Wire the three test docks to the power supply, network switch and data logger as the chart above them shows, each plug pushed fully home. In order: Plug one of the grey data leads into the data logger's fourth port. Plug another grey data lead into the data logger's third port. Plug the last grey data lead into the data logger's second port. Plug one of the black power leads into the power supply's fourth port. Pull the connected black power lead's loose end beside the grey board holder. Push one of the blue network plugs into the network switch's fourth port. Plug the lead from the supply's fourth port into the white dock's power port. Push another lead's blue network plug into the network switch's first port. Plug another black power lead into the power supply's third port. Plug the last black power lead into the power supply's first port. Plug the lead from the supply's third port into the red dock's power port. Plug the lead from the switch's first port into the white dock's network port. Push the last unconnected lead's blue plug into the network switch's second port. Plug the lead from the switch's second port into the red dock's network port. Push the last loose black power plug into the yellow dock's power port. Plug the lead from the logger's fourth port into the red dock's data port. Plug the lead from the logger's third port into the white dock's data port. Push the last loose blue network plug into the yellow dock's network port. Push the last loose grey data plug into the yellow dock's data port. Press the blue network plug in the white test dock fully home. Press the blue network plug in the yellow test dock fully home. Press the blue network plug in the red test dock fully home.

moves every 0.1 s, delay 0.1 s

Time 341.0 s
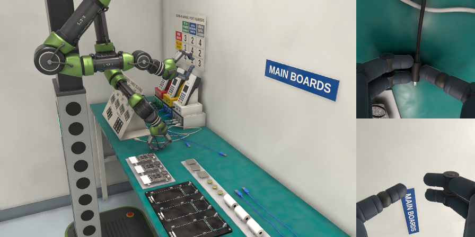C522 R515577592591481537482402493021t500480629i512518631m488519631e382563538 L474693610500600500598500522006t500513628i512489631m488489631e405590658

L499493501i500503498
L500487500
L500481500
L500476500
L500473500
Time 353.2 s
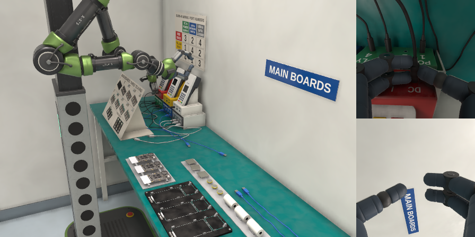C522 R514577593591480537482402493021t500480629i512518631m488519631e382563537 L456670770510599502465501594004t500510627i512489630m488489630e412588684

L497499498500500500500
hold
hold
hold
hold
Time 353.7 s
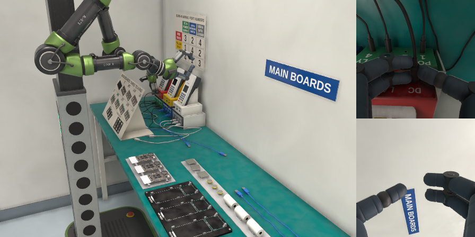C522 R515577593591481536482402493021t500480629i512518631m488519631e382563538 L455670770510599503465501594004t500510627i512489630m488489630e411588683

hold
Lt500494497i500505498m500505498
Lt500501500i500501500m500501500
Lt500502500i500499500m500499500
Lt500503500i500497500m500497500
Lt500503499i500496499m500496499
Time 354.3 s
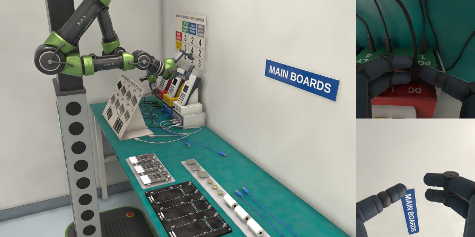C522 R515577593591481537482402493021t500480629i512518631m488519631e382563538 L455670770510599503465501594007t500512628i512488631m488488631e411588683

Lt500505500i500494500m500494500
Lt500505501
hold
hold
Lt500502501
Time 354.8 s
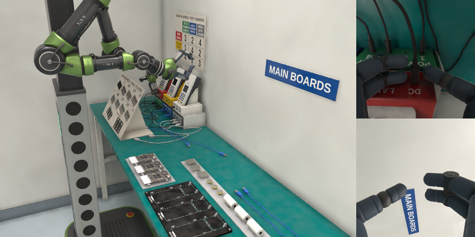C522 R515577593591481537482402493021t500480629i512518631m488519631e382563537 L455670770510599503465501594019t500518629i512482631m488482631e410588683

L498497499
L495493497
L490486495
L485479493
L485479493
L489486495
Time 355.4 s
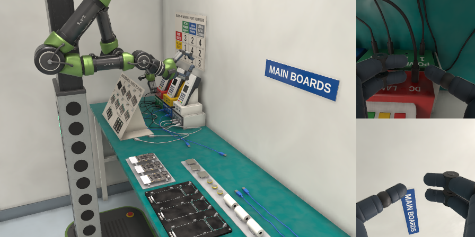C522 R515577593591481537482402493021t500480629i512518631m488519631e382563538 L452666769510599503465501594021t500520629i512482631m488482631e408589680

hold
L499498499
hold
hold
hold
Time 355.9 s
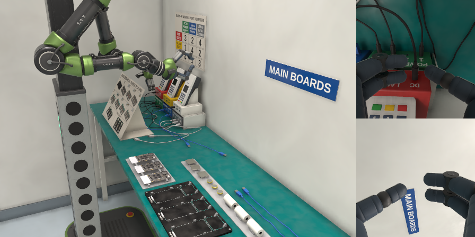C522 R515577593591481537482402493021t500480629i512518631m488519631e382563538 L450663768510599503465501594021t500520629i512482631m488482631e406589677

hold
L501492482500509500500
L504485464500517501500
L511481445500523502500
L517481437500523502500
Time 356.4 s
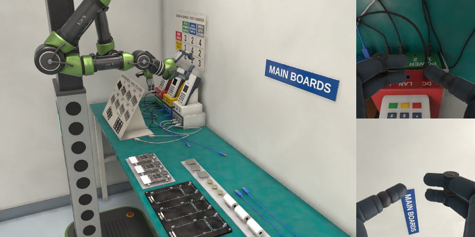C522 R515577593591481537482402493021t500480629i512518631m488519631e382563537 L450661763510599502472501596021t500520629i512482631m488482631e404590673

L522485432500521501500
L523488432500520501500
L525491432499519501500
L526493432499519501500
L527496432499519501500
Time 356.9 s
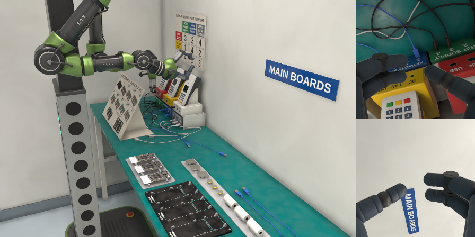C522 R515577593591481536482402493021t500480629i512518631m488519631e382563537 L460654733507600500506500600021t500520629i512482631m488482631e393590659

L528498432499519500500
L528500431499518500500
L528501431499518500500
L529503432500518501500
L529504432500518501500
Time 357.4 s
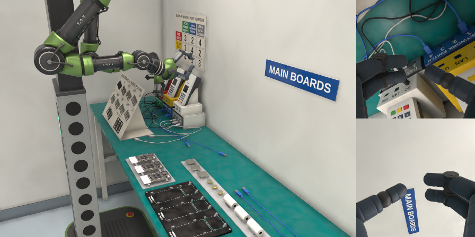C522 R515577593591481537482402493021t500480629i512518631m488519631e382563537 L472653705505600498532500595021t500520629i512482631m488482631e384589658

L530506433500517501500
L529508432499517500500
L530509433499517500500
L529511432499518501500
L530512433500518501500
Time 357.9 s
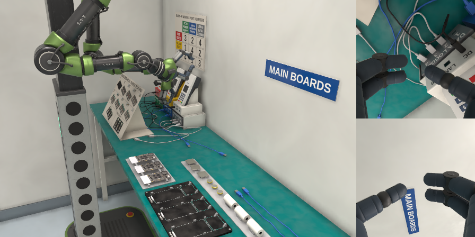C522 R515577593591481537482402493021t500480629i512518631m488519631e382563537 L485656677503600498555500584021t500520629i512482631m488482631e386590664

L530514433500518501500
L530515433500518500500
L530517433499518500500
L529519434500519500500
L529521435500519501500
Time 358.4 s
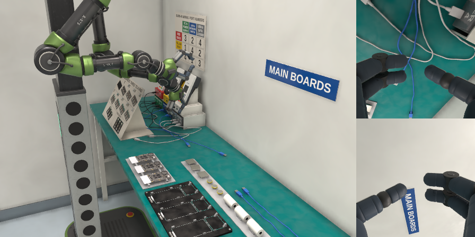C522 R515577593591481536482402493021t500480629i512518631m488519631e382563537 L497662650501600499575500567021t500520629i512482631m488482631e400591664

L528523438500520501500
L527524442500520501500
L522524451500520500500
L517522461500519500500
L510515476500513499500
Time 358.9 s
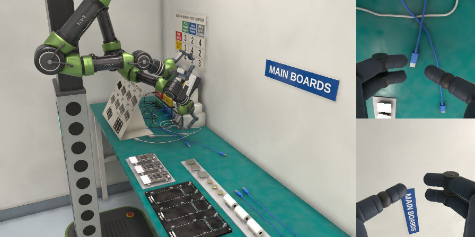C522 R515577592591481536482402493021t500480629i512518631m488519631e382563537 L508672626500600500590500543021t500520629i512482631m488482631e418588655

hold
hold
hold
hold
hold
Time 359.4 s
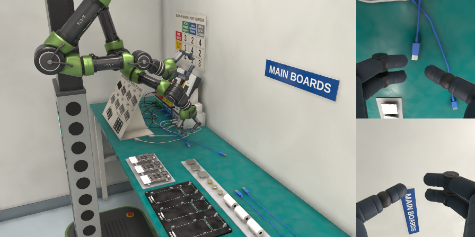C522 R515577592591481537482402493021t500480629i512518631m488519631e382563537 L510675621500600500594500535021t500520629i512482631m488482631e423587652

hold
hold
L500500501
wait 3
L498515503500502501500
L498531504500503501500
L498541504
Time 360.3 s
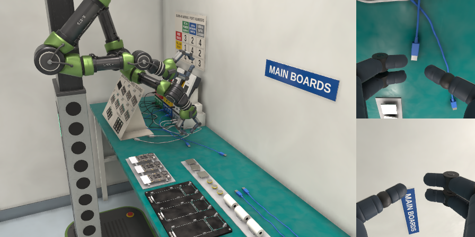C522 R515577592591481537482402493021t500480629i512518631m488519631e382563538 L510676621500600500594500534021t500520629i512482631m488482631e423586652

L499539503
L499532502
L498524501
L498514500
hold
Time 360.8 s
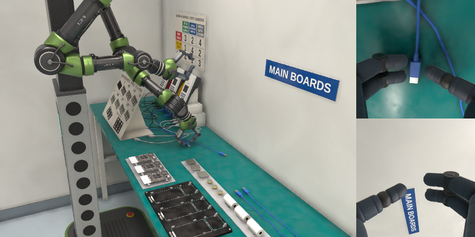C522 R515577592591481537482402493021t500480629i512518631m488519631e382563537 L510691623499600500595501532021t500520629i512482631m488482631e433583647

hold
hold
hold
hold
Lt500496501i500505500m500505500
hold
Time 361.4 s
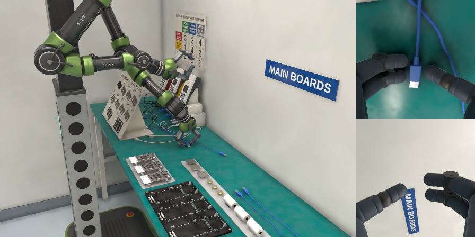C522 R515577593591481537482402493021t500480629i512518631m488519631e382563538 L510693623500600500595500532021t500520629i512482631m488482631e434582647

Lt500496501i500505500m500505500
L498501501t500495500i500505500m500505500
Lt500495500i500505500m500505500
Lt500499500i500505500m500505500
Lt500498499i500501499m500501499
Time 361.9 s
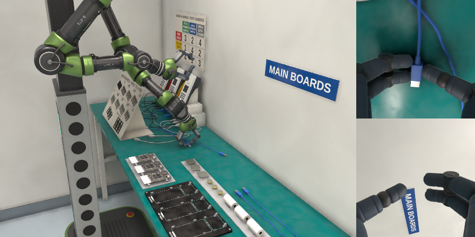C522 R515577592591481537482402493021t500480629i512518631m488519631e382563538 L510692622500600500595500532010t500516630i512488631m488488631e434582647

Lt500496498i500502498m500502498
L498499501t500495497
L498496501i500503498m500503498
L498490501
L499484500
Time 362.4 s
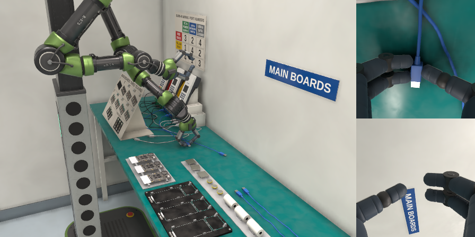C522 R515577592591481537482402493021t500480629i512518631m488519631e382563537 L510692623500600500595500532010t500515629i512488631m488488631e433582647

L499479500t500498500m500502499
L500474500
L499473501
L499475501t500497499i500502499
L499482501
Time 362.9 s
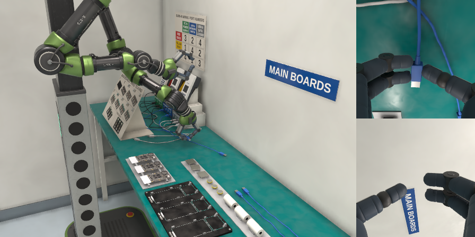C522 R515577592591481537482402493021t500480629i512518631m488519631e382563538 L510683623500600500595500532010t500516630i512488631m488488631e426585650

L499490500
hold
hold
hold
L494492511499488499500t500496498i500503499
L488485523499475499500t500495497i500504498m500504498
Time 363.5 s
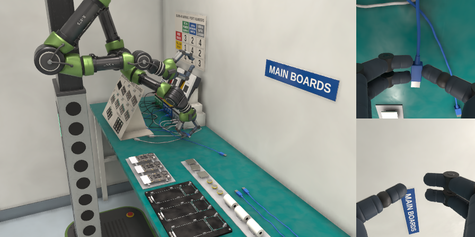C522 R515577592591481537482402493021t500480629i512518631m488519631e382563538 L510679623499600500595501532010t500515630i512488631m488488631e424586652

L478480540499463499500t500494497
L472480551499458499500i500505497
L468483560499456499500t500494497m500505498
L467485564499456499500t500493497i500506497
L468487565500457499500t500493496m500506497
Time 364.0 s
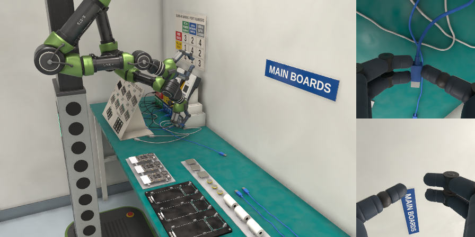C522 R515577593591481537482402493021t500480629i512518631m488519631e382563538 L500672640502600498565500576009t500515629i512488630m488488631e413589658

L469489565500458499500
L471491566501458498500
L473493567501457498500
L477496566501456499500
L483499562501457499500
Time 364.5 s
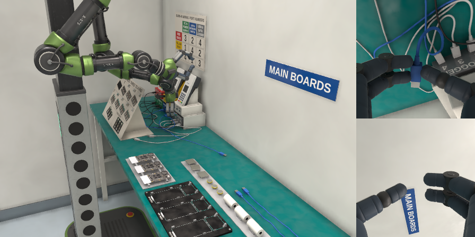C522 R515577593591481537482402493021t500480629i512518631m488519631e382563538 L488668668506600499509500600009t500514629i512488630m488488631e401591664

L493503551501462499500
L502506539502469499500
L505505523501480500500
L504503511
Lt500496498i500505498m500504498
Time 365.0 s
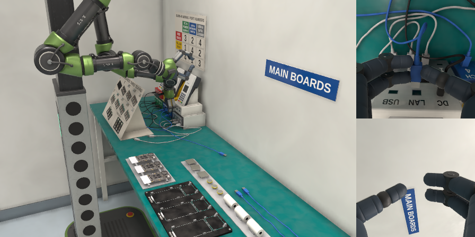C522 R515577593591481537482402493021t500480629i512518631m488519631e382563538 L486669686507600503463500593009t500514629i512488630m488488631e405590665

L499500500501499500500
hold
L499500500
hold
L502500501498501500500
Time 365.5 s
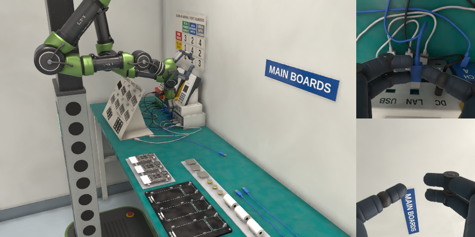C522 R515577593591481537482402493021t500480629i512518631m488519631e382563537 L486669686506600504462499592009t500515629i512488631m488488631e406590665

L506499503494502501500
L507499504493502501500
L506499503
hold
hold
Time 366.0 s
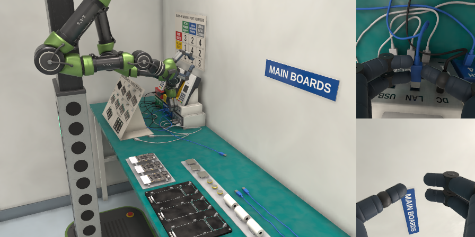C522 R515577593591481537482402493021t500480629i512518631m488519631e382563538 L488669687506600497463505593009t500515629i512488631m488488631e408590665

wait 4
L499500499
hold
hold
Lt500496499
L500499500t500497499i500504498
L501499501m500503498
